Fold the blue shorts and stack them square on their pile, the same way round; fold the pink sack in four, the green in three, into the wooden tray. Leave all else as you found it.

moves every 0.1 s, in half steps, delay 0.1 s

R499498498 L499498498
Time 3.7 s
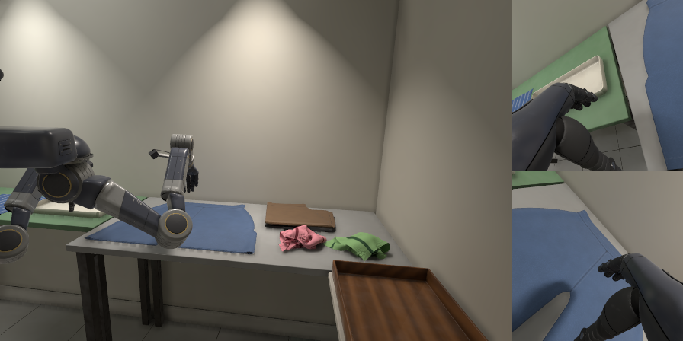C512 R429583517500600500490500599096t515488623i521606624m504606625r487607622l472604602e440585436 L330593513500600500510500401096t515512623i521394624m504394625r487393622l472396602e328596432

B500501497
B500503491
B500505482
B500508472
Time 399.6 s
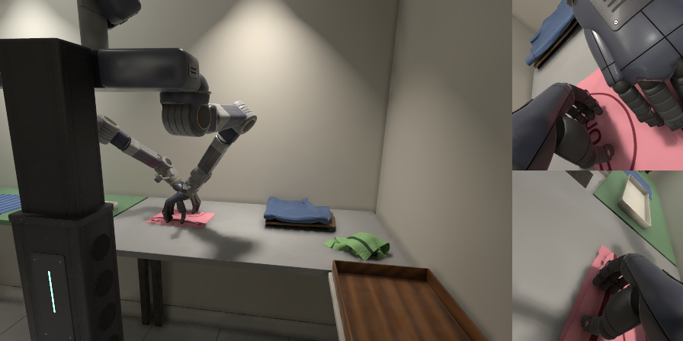C512 R414619536499600501402499520046t514516624i521577625m504577625r487578622l473580609e484509508 L420619565501600500402501519046t515483625i521423625m504423625r487423621l472420610e350524530

R502506499
R502506499500500503500 L499508498
Rt501501500 L498506497
hold
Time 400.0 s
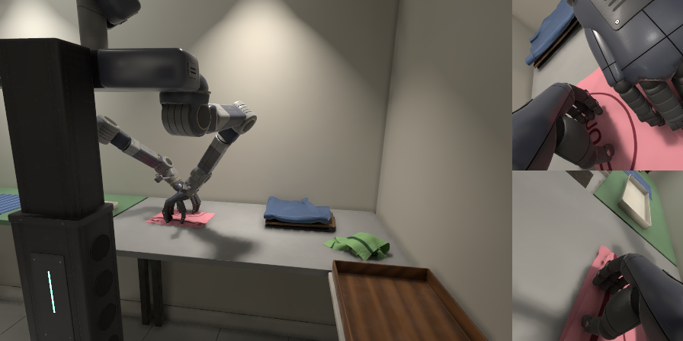C512 R414619536498600500402498520046t514516624i521577625m504578625r487578622l473580609e484509508 L420619565501600500402501520046t515484625i521423625m504423625r487423621l472420610e350524530

hold
Rt501501500
Lt500500499
Rt502501500 Lm501500500
R500504497
hold
Rt501503500i500498500m500499500r500494500l500494500 Lt500497500i500502500m500501500r500505500l500506500
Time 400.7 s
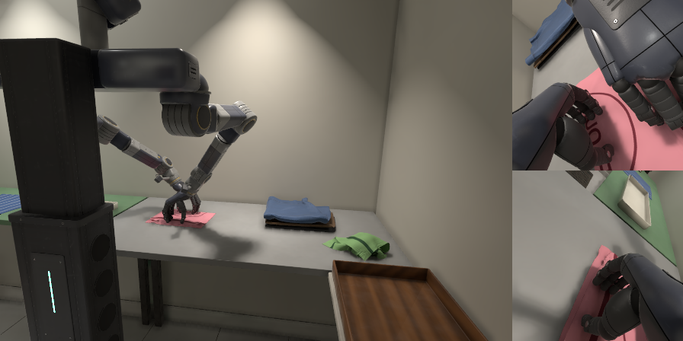C512 R414619536498600500402498520046t515516624i521577625m504578625r487578622l473580609e484509508 L420619565502600500402502519046t515484624i521423625m505423625r487423621l472420610e349524530

R500506497t501509499i500495499m500497499 Lt500490500i500505500m500503500
Rt501515498i500492499m500496499 Lt501483498i499509499m500504499
Rt501515498m500496499r500498500l500498500 L498506497t501483497i499509498m500505499r500503500l500502500
Rt501514497i500493499m500495499r500497500l500497500 Lt501488498i500508499m500505500r500504500l500504500
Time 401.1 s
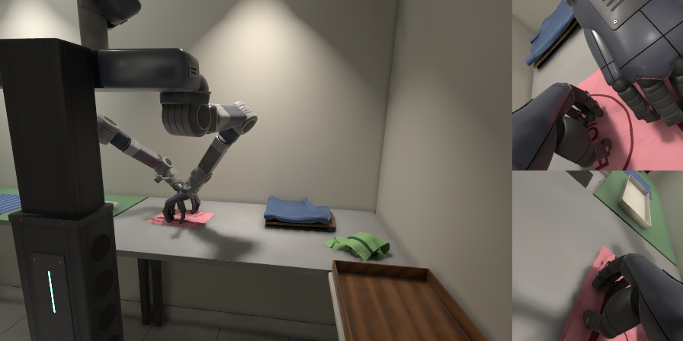C512 R414619536498600500402498520030t515527623i521571625m504574624r487572622l472574609e484510508 L420619565502600500402502520026t516470622i520430624m504427624r487428621l472426610e349524530

Rt501506499m500496500r500496500l500496500 Lt500498500i500504500r500505500l500505500
R499504498t500500501i500498500r500496500l500496500 L496506498t500503502i500501501m500503501r500505500l500505500
Rt500496502i500500501r500496500l500496500 Lt499505502r500505500l500504500
R502506499t500495502m500499501 Ll500503500
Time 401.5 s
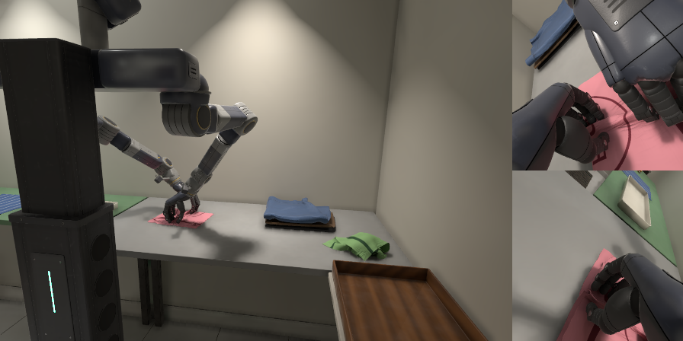C512 R414619536498600501402497520021t516533622i521567624m504570624r487567622l472569609e485510508 L421619565502600500402502520020t516468623i521434624m505431625r487434621l472432610e349524530

Rr500497500l500497500 Lt500504501m500502500r500503500l500503500
Rm500499501 Lt500504501
Rt499495501r500498500l500498500 Lt500505501
Rt499494501r501500500l500499500 Lm499500500
R502506499t499492502i500503501m500501500r500504500l500504500 Lt500507502i500497501m499498501r500496501l500496500
Rt500491502i500505501m500503500r500508500l500508500 L494506499t500509502i500495501m500496501r500492500l500492500
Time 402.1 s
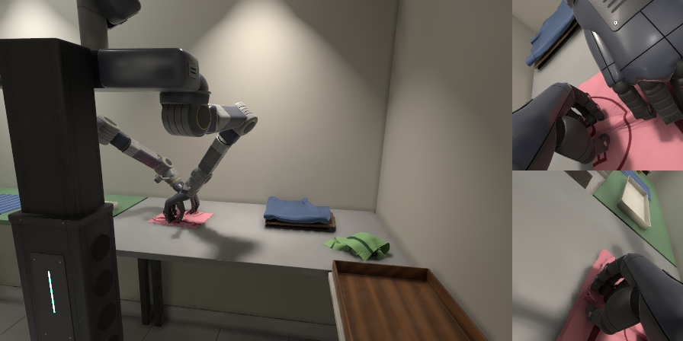C512 R414619536497600501402497520023t515530623i521567625m504569625r488565622l472567609e485510508 L421619565502600500402502519022t515469623i520433625m504432625r487436622l472434610e349524530

Rt500491501i500506500r500508500l500508500 Lt500509502i501494501m500495501r500491500l501491500
Rt500490501i500505500m500503500 Lt500510501i501494500
Rt500489501i500505500 Lt500510501m500497500
Rt500489502i500503501 Lt500510501i500497500m500497500
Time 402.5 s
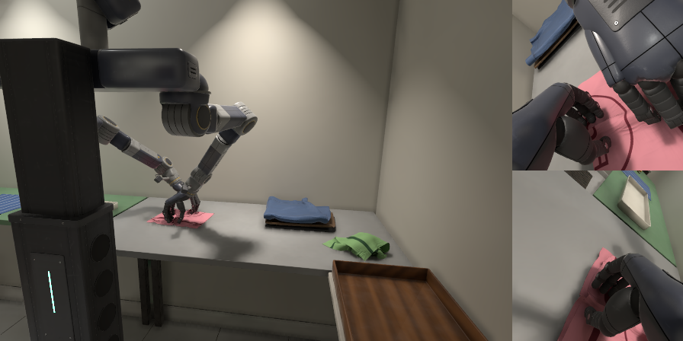C512 R414619536498600500402498520033t515525623i521573625m504573625r488573622l472574609e484510508 L420619565502600500402502519032t515475624i521427625m504428625r487427622l473425610e349524530

Rt499490502m501501501 Lt500510501
Rt500499501r500495500l500496500 L496506498t500501500m500501500r500505500l500505500
R503506498t500508499i500496499m500497499 Lt501493500i500503500m500503500
Rt501515497i500492498m500495498 Lt501486497i500507499m500504499
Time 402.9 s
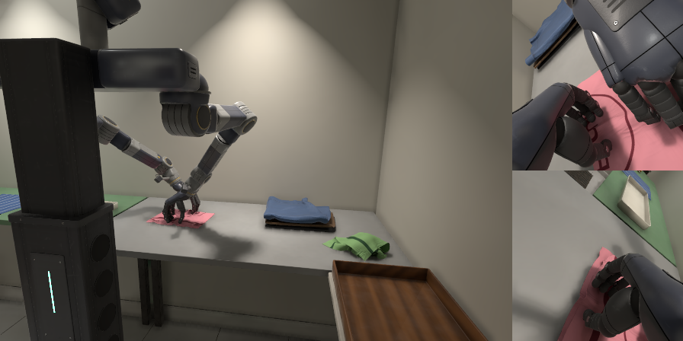C512 R414619536498600500402498520033t515524624i521573625m504573625r488569622l472571609e484510508 L420619565501600500402501520034t515476624i521427625m504428625r487431622l473429610e349524530

Rt501515497i500492499m500495499r500498500l500498500 Lt502481495i499509498m500505498
Rt501514496i500492498m500495499r500498500l500498500 Lt502482495i499509498m500505499r500501500l500501500
Rt501507498i500494499r500497500l500497500 Lt501492498i500505499r500502500l500502500
R500506497t500500501i500497500m500498500r500497500l501496500 L496504498t499500501i500502500r500503500l500503500
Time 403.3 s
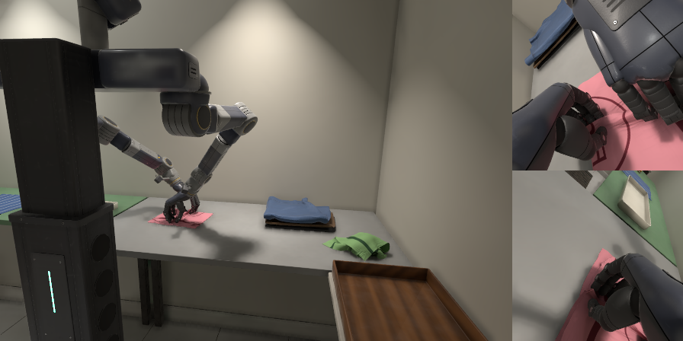C512 R414619536497600500402497520009t516541620i521564623m504566624r488566622l472569609e485510508 L420619565502600500402502520007t517457619i520436623m504433624r487433622l473431610e349524530

Rt499495502i500500501r500497500 L498506497t499506503i500500501m500501501r500503500l500503500
Rt499494502i500502501m500500501r500497500l500497500 Lt499507503i500499501r500503500l500503500
Rt499494502m500500501l500498500 Lt499507502i500498501
R502506499t500495502i500502501
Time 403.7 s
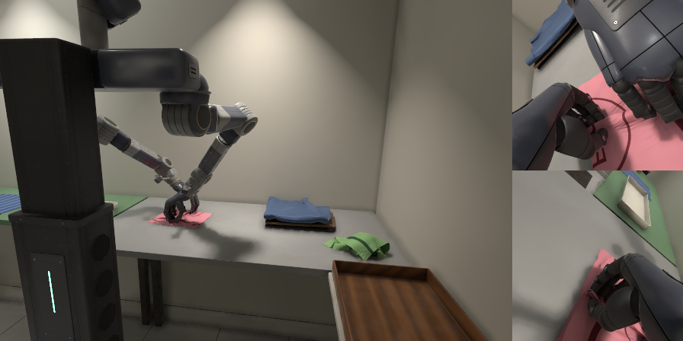C512 R414619536497600501402497520012t516537622i521563624m504565624r488562622l473564609e485510508 L421619565502600500402502519012t516463622i520437624m504435624r487437622l473435610e349524530

R502508499t500493502i500503501m500501501r500502500l500502500 L496508498t499507502i500497501m500499501r500498500l500498500
Rt500492502m500500501r500503500l500503500 Lt499509502
Rt499491502i500503501r500504500l500504500 Lt499509502m500500501r500497500l500497500
Rt500496502m500501501r500498500l500498500 L497508500t500504502m500499501r500502500l500502500
R502506499t500502500i500500501m499500500 Lt500497500i500501500m500501500
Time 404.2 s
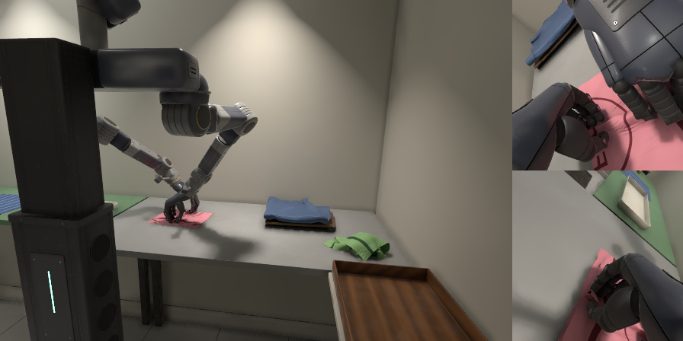C512 R414619536497600501402497520014t516535623i521564624m504565625r488564622l472566609e485511508 L421619565502600500402502519015t516465623i520435624m504435625r487436622l472434610e350524530

Rt501507498i500497499m500499499 L496508498t501490497i500504499m500502499
R502508499t501508498i500496499m500497499r500498500l500498500 Lt501489496i500506499m500503499r500502500
Rt501512496i500493498m500496499 L496506498t501485495i500508498m500504499l500501500
Rt501512495i500493498
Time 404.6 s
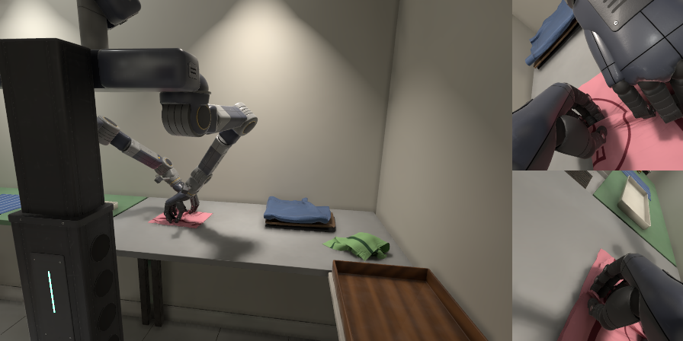C512 R414619536497600500402497520005t516542621i521561624m504563624r488562622l472563609e485511508 L421619565502600500402502519003t517456620i521439624m504437624r487438622l472435610e350524530

Rt502516493i500490497m500495499r500499500l500499500 L496506498t501485493i500510497m500505499r500501500l500502500
Rr500498500 Lm500506499r500502500l500502500
Rt503518491i499487495m501494498l500498500 L496508498t501484492i500512496m500507498l500502500
Rr500498500l500498500 Lr500502500
Rt503520489i499485495m500494498 Lt502480489i499515495m501507497l500501500
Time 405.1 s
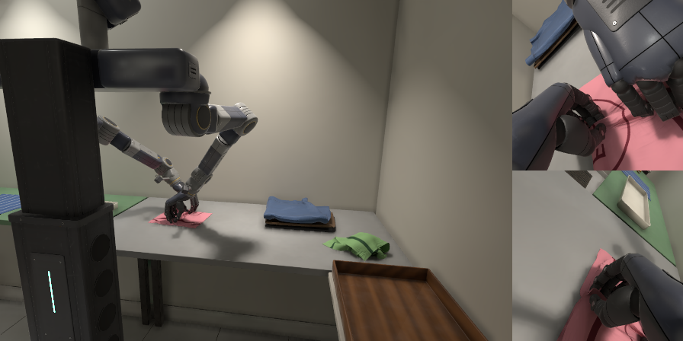C512 R414619536497600501402497520000t516547620i521561624m504560623r488559622l472561609e485511508 L420619565502600500402502519000t517454620i521439624m504439624r487440622l472438610e350524530

R500508497t503521489i499484495l500499500 Lt502479488i499516494m501508497l500501500
Ri499483494m500493497r500499500l500499500 Lt502478488r500501500
R500506497t503522488i499483494r500498500l500498500 Ll500501500
Rt504523487i500482493m501493497 Lt502478488i500517494m500508497r500501500
Ll500501500
Rm500492497r500499500 Lr500501500
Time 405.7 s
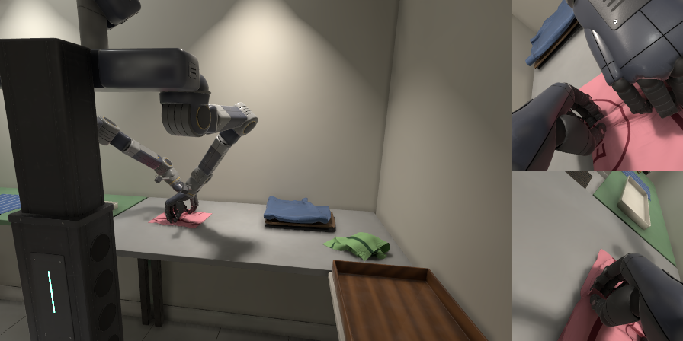C512 R414619536497600501402497520000t516547620i521560624m504559624r488557622l472559609e485511508 L420619565502600500402502519000t518453620i522439624m504440624r487442622l472440610e350524530

Lt502477487i499518494l500501500
Rl500499500 Lm500508497r500501500
Rr500499500
Lt502476487i498518493m500509497r500501500l500501500
Lr500501500
Rt503524487 Li498519493r500501500l500501500
Ri498481493 Lt502475486m501509496r500501500l500501500
Rm501492497
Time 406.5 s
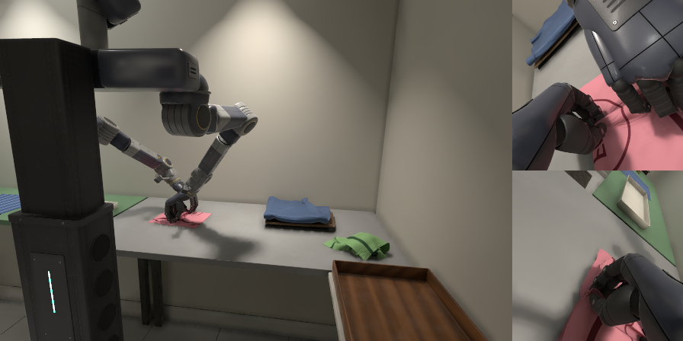C512 R414619536497600501402497520000t517547620i522560624m503558624r488556622l472558609e485510508 L420619565502600500402502519000t518453621i521439625m503441625r487444622l472442610e349524530

R500504497r500499500l500499500 L498508497i499520492r500501500
R502500499i500480492 L498502497l501501500
R502492499500498497500t504525486m501491496 L498494497
R500482497499498496500 L498486497501498502500
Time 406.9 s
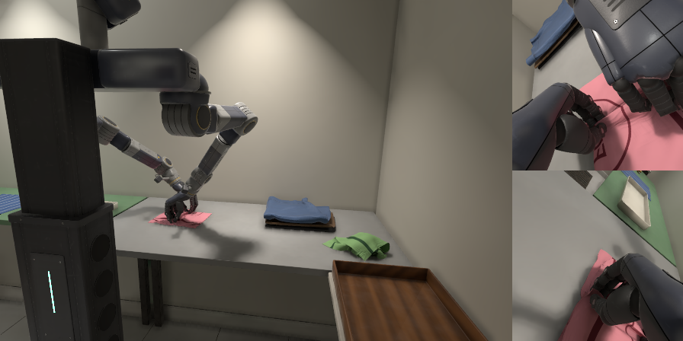C512 R414619536498600500402498519000t516547621i520560625m504558624r488555622l472557609e484509508 L420619565502600500402502520000t518453621i522439625m504441625r487445622l472443610e349523530

R499472496r500499500 L498474497502496503500
R499466496500498497500 L498466497m501509496
R502464499500496497500 L496462498500498503500e491482504
R502464499 L496462498e487482502
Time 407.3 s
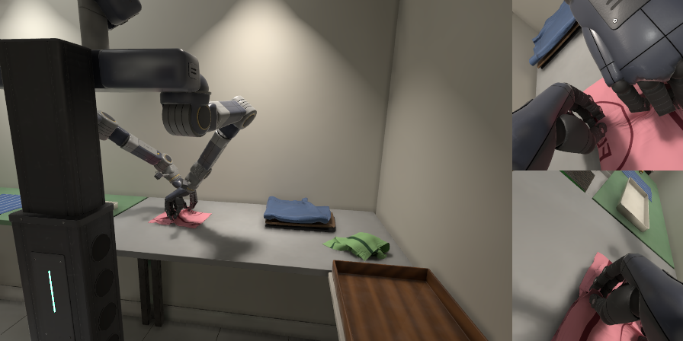C512 R414612536500600500402500518000t516547621i521560625m504558624r488554622l472557609e483501508 L420613565500600500402500518000t518453621i522439625m504442624r487445622l473443610e346518531

R502464499 L496462498e490478503
R500464497 L499462498
R500464497 L499462498
R500462497 L498462497
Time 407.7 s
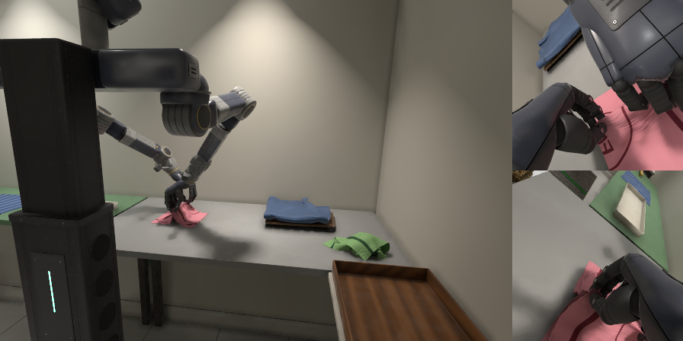C512 R415605536500600500401500517000t516547621i521560625m504558624r488554622l472557609e483494507 L419605565499600500402499517000t518453621i522439625m505442624r487445622l473443610e344512532

R500462497 L498464497
R503464498 L496464498
R503464498 L496464498
R500464497 L497462500
